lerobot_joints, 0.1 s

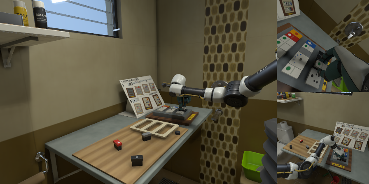R joints 27 44 61 -1 -91 86, 389 -693 79, -1 -5 -100, -29 -96 5, 18, tips 15 31 124, 23 63 125, 6 64 124, -10 43 56, -22 41 51. Torso joints 365. Base. Camera 367 400 393, 28 -94 -18, -96 -28 -4
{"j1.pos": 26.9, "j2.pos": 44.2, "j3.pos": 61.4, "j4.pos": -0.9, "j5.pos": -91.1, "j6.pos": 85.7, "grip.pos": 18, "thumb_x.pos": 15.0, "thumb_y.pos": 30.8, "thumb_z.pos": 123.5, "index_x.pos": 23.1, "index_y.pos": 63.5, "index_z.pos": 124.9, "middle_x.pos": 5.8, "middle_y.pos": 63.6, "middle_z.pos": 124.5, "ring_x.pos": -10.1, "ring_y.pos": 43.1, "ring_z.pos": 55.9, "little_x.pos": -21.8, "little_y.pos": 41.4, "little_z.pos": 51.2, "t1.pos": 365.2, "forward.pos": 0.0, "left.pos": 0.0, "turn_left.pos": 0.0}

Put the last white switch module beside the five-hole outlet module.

{"j1.pos": 26.9, "j2.pos": 43.7, "j3.pos": 60.5, "j4.pos": -1.3, "j5.pos": -90.1, "j6.pos": 86.0, "grip.pos": 3, "thumb_x.pos": 15.0, "thumb_y.pos": 48.8, "thumb_z.pos": 117.5, "index_x.pos": 22.5, "index_y.pos": 54.1, "index_z.pos": 121.6, "middle_x.pos": 5.5, "middle_y.pos": 55.1, "middle_z.pos": 121.2, "ring_x.pos": -10.2, "ring_y.pos": 43.3, "ring_z.pos": 55.7, "little_x.pos": -21.1, "little_y.pos": 40.5, "little_z.pos": 52.0, "t1.pos": 365.2, "forward.pos": 0.0, "left.pos": 0.0, "turn_left.pos": 0.0}
